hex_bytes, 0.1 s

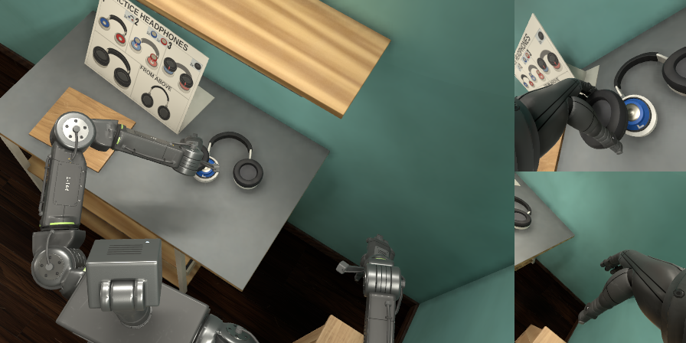R 393 1153 307, 0 100 0, 42 0 91, 81, tips 13 -10 103, 18 89 104, 3 90 105, -11 90 102, -24 88 86. L -28 1383 667, 0 100 0, -6 0 -100, 81, tips 13 12 103, 18 -91 103, 4 -92 104, -11 -90 102, -23 -86 87. Base. Camera 2341, 10 91 41, 99 -11 0

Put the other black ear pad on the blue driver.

8008008008008008000008008008008008008008008008008008008008008008008008008008008008000E9800800800800800800800800800800800800800800800800800800
